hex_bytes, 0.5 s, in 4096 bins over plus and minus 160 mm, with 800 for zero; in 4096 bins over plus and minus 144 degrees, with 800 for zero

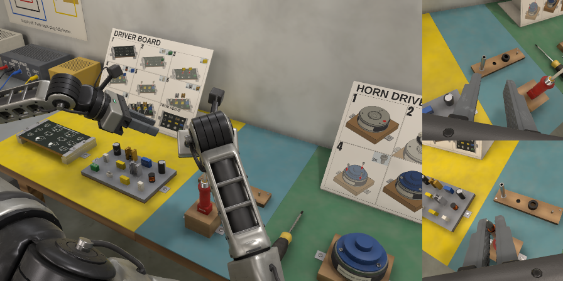R -10 471 679, -6 67 74, 100 0 9, 9. L -139 475 780, 78 56 27, 32 0 -95, 29. Base. Camera 691, 0 55 84, 100 -1 0

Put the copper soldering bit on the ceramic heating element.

7AC7FE84880480E80FFFF800800800800800800BB6800800800
